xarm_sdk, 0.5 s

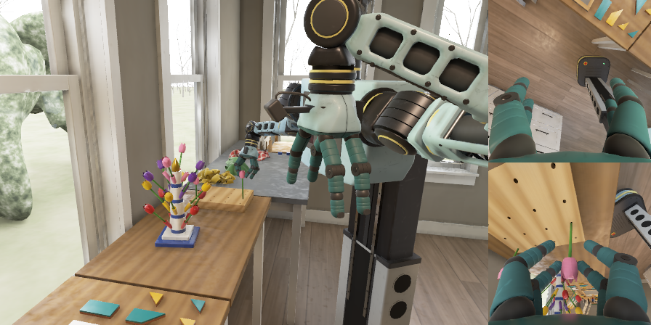R 95 -678 149, 31 30 -90, -71 71 0, 40, tips 19 -28 131, 19 28 131, -19 18 132, -19 -19 132. L 296 330 447, 0 0 -100, 0 -100 0, 112, tips 19 66 131, 19 -66 131, -19 -66 131, -19 66 131. Base. Camera 537 721 604, -29 -92 -26, -96 30 1
right.set_servo_cartesian([95.1, -678.3, 149.0, -179.7, 25.8, -134.9])
right.set_gripper_position(306)
right.move_thumb(18.6, -28.3, 131.2)
right.move_index(18.6, 28.2, 130.8)
right.move_middle(-18.6, 18.3, 131.7)
right.move_ring(-18.6, -18.8, 132.0)
left.set_servo_cartesian([296.0, 330.4, 447.4, -179.9, 0.1, 0.0])
left.set_gripper_position(850)
left.move_thumb(18.6, 66.1, 131.0)
left.move_index(18.6, -66.1, 131.0)
left.move_middle(-18.6, -66.1, 131.0)
left.move_ring(-18.6, 66.1, 131.0)
base.move(0.0, 0.0, 0.0)

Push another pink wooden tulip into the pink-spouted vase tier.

right.set_servo_cartesian([142.6, -648.3, 245.3, -173.4, 25.3, -123.4])
right.set_gripper_position(310)
right.move_thumb(18.2, -28.0, 130.6)
right.move_index(18.6, 28.5, 130.9)
right.move_middle(-18.6, 4.0, 126.3)
right.move_ring(-18.6, -5.2, 127.2)
left.set_servo_cartesian([295.7, 330.8, 447.4, -179.9, 0.1, 0.0])
base.move(-0.1, 0.0, 0.0)
